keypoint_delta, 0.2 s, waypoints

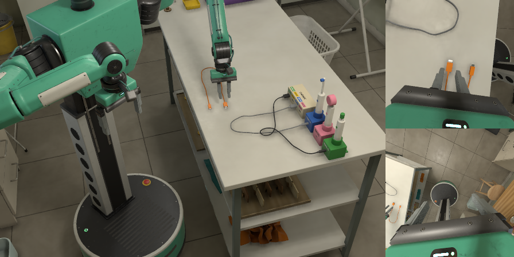R -253 862 971, 0 100 0, -69 0 -72, 110. L 68 1294 1590, 3 96 -29, -99 0 -11, 28. Base. Camera 1345, -4 68 73, 100 6 0

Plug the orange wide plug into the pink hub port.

R500500500499500500499500500 L500517497 B500500500
